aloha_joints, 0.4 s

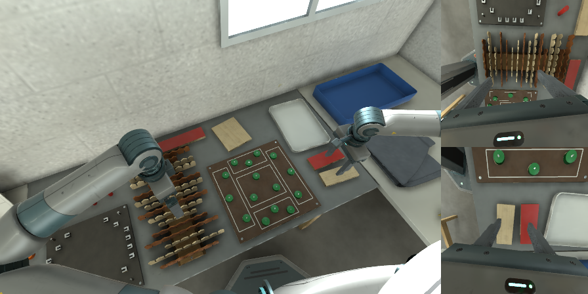R joints 92 53 -100 124 -95 82 -24, 494 -255 71, 1 0 -100, 99 11 1, 74. L joints 113 73 -97 135 105 -96 -3, 404 360 218, 0 0 -100, 90 43 0, 128. Torso joints 722. Base. Camera 134 222 880, 53 -5 -85, -14 -99 -3
[1.964, 1.276, -1.686, 2.350, 1.833, -1.674, -0.048, 1.00, 1.603, 0.923, -1.754, 2.173, -1.652, 1.426, -0.424, 0.58, 0.722, 0.000, 0.000, 0.000]

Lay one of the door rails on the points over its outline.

[1.963, 1.274, -1.686, 2.348, 1.832, -1.674, -0.048, 1.00, 1.555, 1.018, -1.785, 2.228, -1.723, 1.393, -0.515, 0.58, 0.722, 0.000, 0.000, 0.000]
